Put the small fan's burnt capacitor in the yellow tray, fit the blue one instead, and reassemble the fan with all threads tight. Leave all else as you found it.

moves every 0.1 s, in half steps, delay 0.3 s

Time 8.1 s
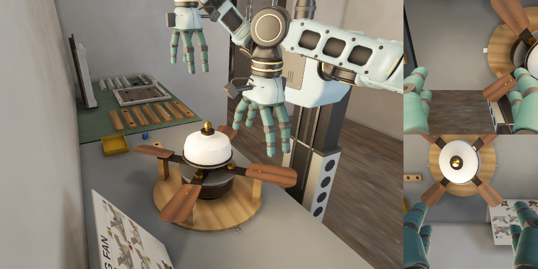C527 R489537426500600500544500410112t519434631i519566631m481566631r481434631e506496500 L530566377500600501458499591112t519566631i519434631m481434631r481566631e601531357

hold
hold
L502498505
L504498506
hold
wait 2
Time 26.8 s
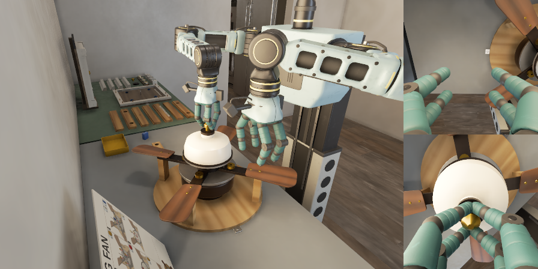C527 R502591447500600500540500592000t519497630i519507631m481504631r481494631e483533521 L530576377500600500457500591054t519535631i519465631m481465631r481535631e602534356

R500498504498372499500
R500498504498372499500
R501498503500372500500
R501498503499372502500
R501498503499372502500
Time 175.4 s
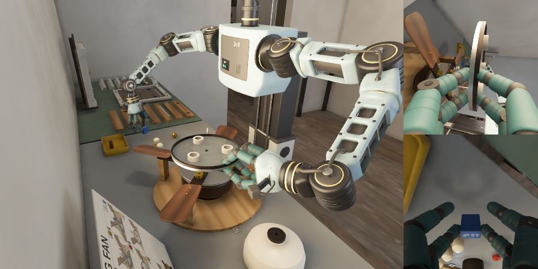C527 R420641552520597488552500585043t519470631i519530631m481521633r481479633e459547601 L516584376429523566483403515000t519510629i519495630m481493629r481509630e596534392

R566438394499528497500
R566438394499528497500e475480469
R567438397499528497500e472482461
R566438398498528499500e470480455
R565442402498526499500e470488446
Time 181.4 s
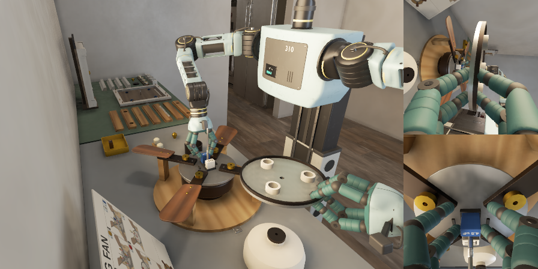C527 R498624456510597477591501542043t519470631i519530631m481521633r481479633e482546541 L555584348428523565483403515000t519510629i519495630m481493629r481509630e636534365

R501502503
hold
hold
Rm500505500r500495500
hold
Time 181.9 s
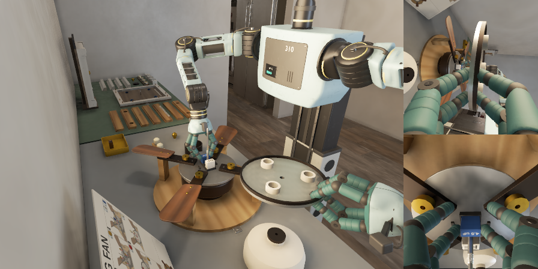C527 R498625456510597477591501542043t519470631i519530631m481521633r481479633e482546540 L555584348428523565483403515000t519510629i519495630m481493629r481509630e636534365

hold
Rm500504500r500496500
hold
hold
hold
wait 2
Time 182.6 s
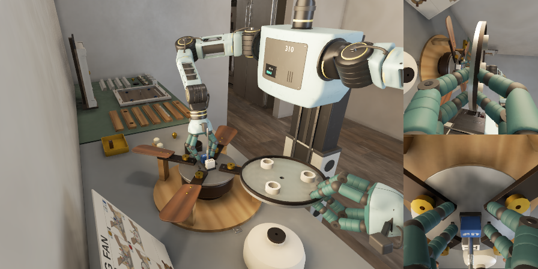C527 R498626456510597477591500542043t519470631i519530631m481527633r481472633e482546540 L555584348428523565483403515000t519510629i519495630m481493629r481509630e636534365

R501472503t500490500i500509500m500512499r500489499
R501446507t500479500i500521500m500524499r500477499 Lm500533476r500460464
R496426529496500498500t500472500i500528500m500530499r500470499
R489428559491500496500r500477499
R481454595486498492500
R477488622483498490500
R473510635481500489500m500502499r500498499
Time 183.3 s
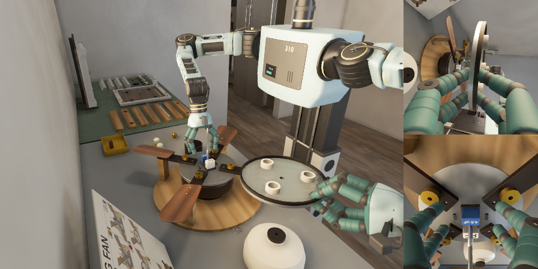C527 R498616459510597476591501542086t519448632i519550632m481550633r481450633e483542548 L555584348428522566483403515000t519510629i519495630m481493629r481509630e636534365

R473518640481500489500
R473518640480500491500
R473520640480500491500
R472524639480500491500
R473534635481498489500
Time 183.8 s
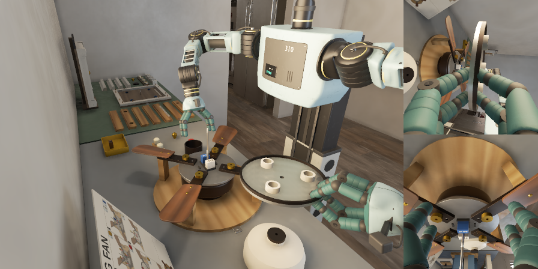C527 R493614483516592464591500542101t519441631i519558631m481559631r481441631e498543575 L555584348428523565483403515000t519510629i519495630m481493629r481509630e636534365

R474558618484498491500
R480582596487500494500
R487592562493500497500
R495584535496500498500
R500554515
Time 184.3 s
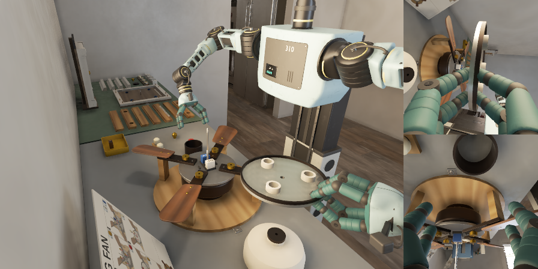C527 R487621513524583450590500543101t519441631i519558631m481559631r481441631e519541592 L556584348428523565483403515000t519510629i519495630m481493629r481509630e636534365

hold
hold
hold
hold
R504522495
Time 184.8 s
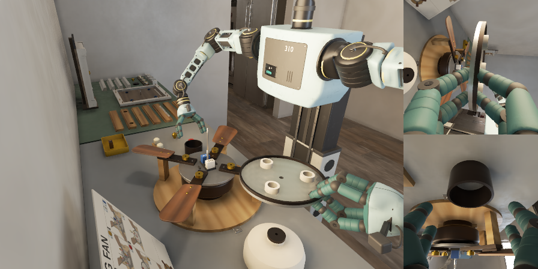C527 R485636521525581446591500543101t519441631i519558631m481559631r481441631e515543590 L555584348428523565483403515000t519510629i519495630m481493629r481509630e636534365

R507544490
R508558488
R508560488e461518471
R507558490
R505552494
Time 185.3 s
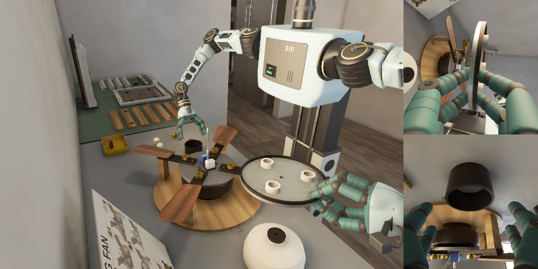C527 R486641520525581447590500543101t519441631i519558631m481559631r481441631e512545587 L555584348428523565483403515000t519510629i519495630m481493629r481509630e636534365

R503534497
R502514501
hold
hold
hold
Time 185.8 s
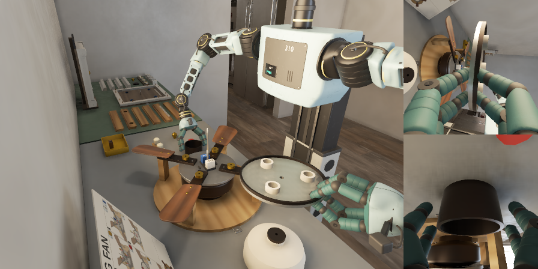C527 R487652518525581447590500543101t519441631i519558631m481559631r481441631e506549583 L555584348428523565483403515000t519510629i519495630m481493629r481509630e636534365

Rt500504500i500496500m500495500r500505500
hold
Rt500504500i500496500m500495500r500505500
Rt500504500i500496500m500495500r500505500
Rt500504500i500496500m500495500r500505500
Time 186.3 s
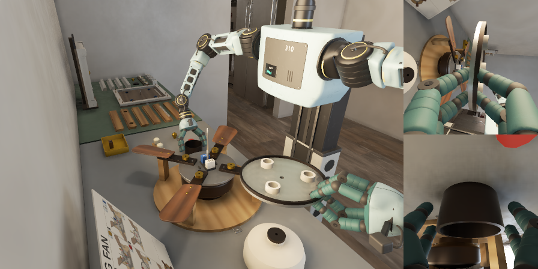C527 R487652518525581447591500542098t519443632i519557631m481557631r481443631e506549583 L555584348428523565483403515000t519510629i519495630m481493629r481509630e636534365

R500500500t500504500i500496500m500495500r500505500
Rt500504500i500496500m500495500r500505500
Rt500504500i500496500m500495500r500505500
R501500503t500504500i500496500m500495500r500505500
Rt500504500i500496500m500495500r500505500
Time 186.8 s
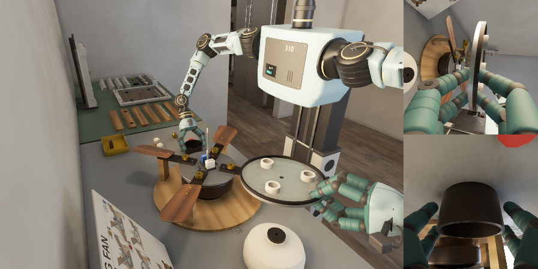C527 R486652517525581447591500542085t519450631i519551631m481549631r481451631e506549582 L555584348428523565483403515000t519510629i519495630m481493629r481509630e636534365

Rt500504500i500496500m500499500r500501500
Rt500499500i500496500m500501500
Rt500503500i500495500m500494500r500507500
R501498503t500510500i500485500m500482500r500517500
R501488503t500517499i500475498m500472497r500527497
R502474501t500518499i500473498m500472497r500528497
R503450499t500517499m500472497r500528497
R503424495
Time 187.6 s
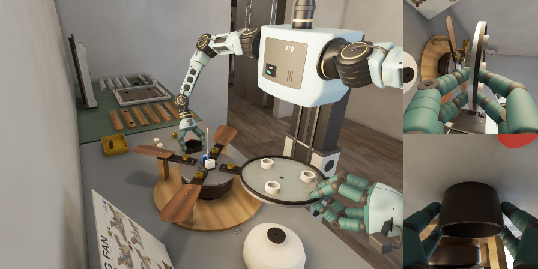C527 R486653518525581447591500542076t519454631i519546631m481546631r481455631e506549582 L555584348428523565483403515000t519510629i519495630m481493629r481509630e636534365

R507402475
R514390449
R519390425
R524394410
R524398403
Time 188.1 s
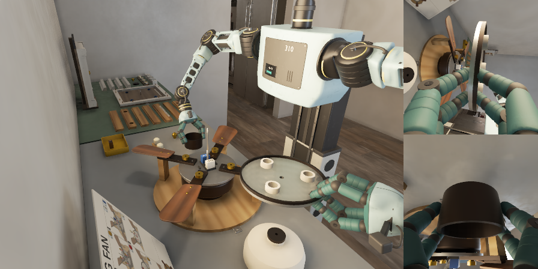C527 R487640516524581447591500542074t519455631i519545631m481545631r481456631e512544588 L555584348428523565483403515000t519510629i519495630m481493629r481509630e636534365

R525398402
R524398403
R524400403
R524400403e444478454 Le499500502
R524400403
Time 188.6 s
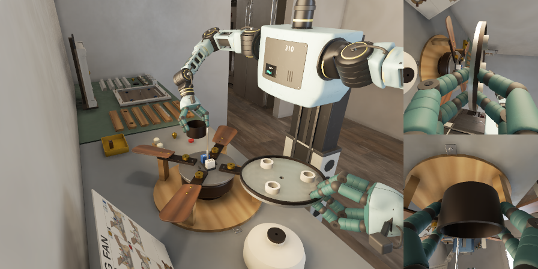C527 R491616496524581447591500542074t519455631i519545631m481545631r481456631e511542588 L555584348428523565483403515000t519510629i519495630m481493629r481509630e636534365

R524398403
R524400403
R526400404
R526410404e450454413
R525456408e456464409
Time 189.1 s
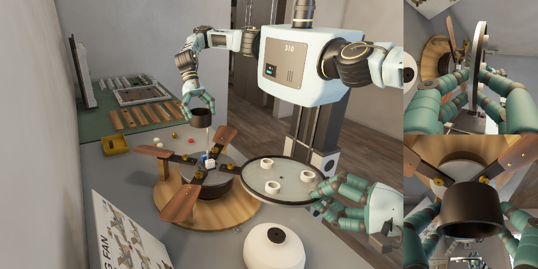C527 R496593473525581447591500542074t519455631i519545631m481545631r481456631e498537576 L555584348428523565483403515000t519510629i519495630m481493629r481509630e636534365

R522512418
R513560447
R506586478
R500596500
R501598507
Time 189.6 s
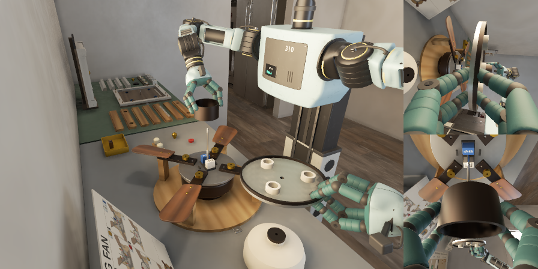C527 R502579451525582448590499543074t519455631i519545631m481545631r481456631e487529556 L555584348428523565483403515000t519510629i519495630m481493629r481509630e636534365

R501596507
R500596504499500502500
R500590504e496534485
R499582506e497528483
R498572508
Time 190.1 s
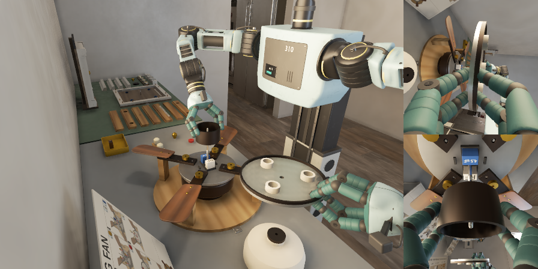C527 R502599447525581447590500543074t519455631i519545631m481545631r481456631e484537551 L555584348428523565483403515000t519510629i519495630m481493629r481509630e636534365

R501560507
R502538505
hold
hold
hold
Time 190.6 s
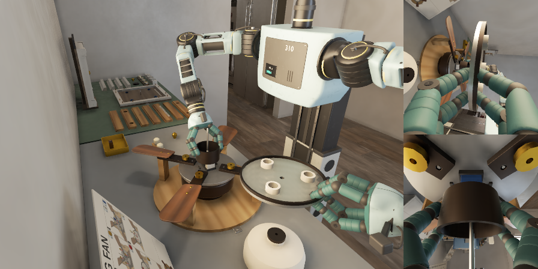C527 R502617447525581447590500543074t519455631i519545631m481545631r481456631e483544548 L555584348428523565483403515000t519510629i519495630m481493629r481509630e636534365

hold
hold
R500498504
hold
R502498505
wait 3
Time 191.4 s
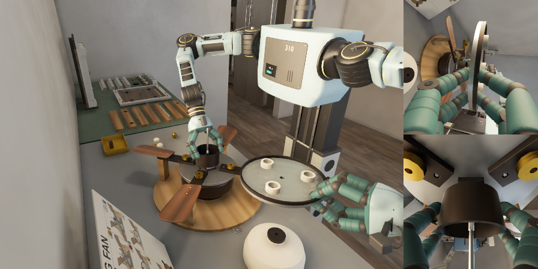C527 R502619447525581447590500543074t519455631i519545631m481545631r481456631e483545547 L555584348428523565483403515000t519510629i519495630m481493629r481509630e636534365

R499508502t499516499i500474498m500473497r500526497
R499516502501500503500t499515499i500476498m500475497r500525497
R501520503t500514499i500477498r500524497
R503518503m500476498r500523498
R503516503t500513500i500478499m500477498
R501512503
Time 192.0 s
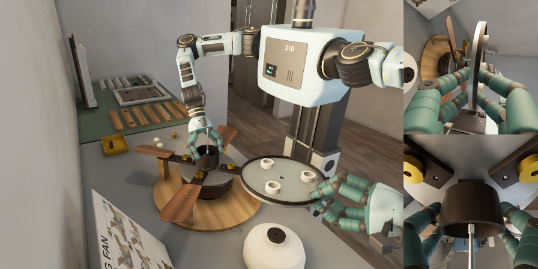C527 R502621447524581447590501543074t518455631i519545631m481545631r481456631e483546547 L555584348428523565483403515000t519510629i519495630m481493629r481509630e636534365

R501508503
hold
hold
Rt500510500i500484499m500483499r500517499
Rt500503500i500495500m500494500r500506500
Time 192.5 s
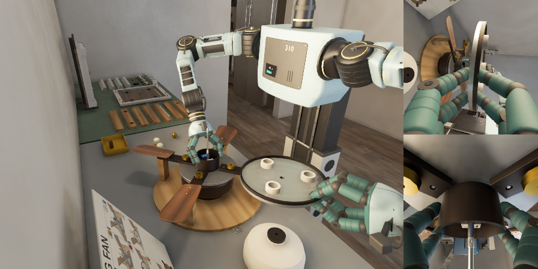C527 R502624447524581447590501543074t519455631i519545631m481545631r481456631e483547546 L555584348428523565483403515000t519510629i519495630m481493629r481509630e636534365

Rt500499500i500501500m500501500r500499500
Rt500497500i500503500m500503500r500497500 L498496508
Rt500495500i500505500m500505500r500495500 L487496527500504500500
Rt500491500i500509500m500509500r500491500 L473496549498508499500i500535474
Rt500493500i500506500m500507500 L457496579498514499500
R500496504t500496500m500504500r500495500 L443494601499518497500
R498478510r500499500 L434494615499520497500
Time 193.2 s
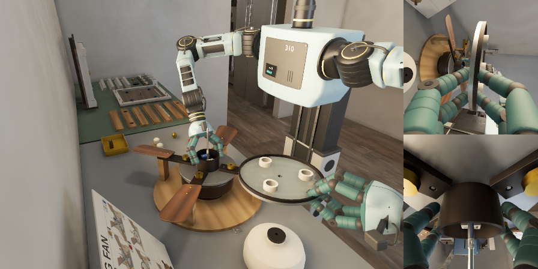C527 R502625447524582447590501543083t519451631i519549631m481549631r481452631e483547546 L554584350429523566483403516000t519510629i519495630m481493629r481509630e636534365

R494458517t500501500 L432494619499522497500
R493436521 L433494621500522500500
R493422525499498502500 L433494621500522500500
R494406528499492506500 L433496621502522501500
R492404541501482512500 L432496620502522501500
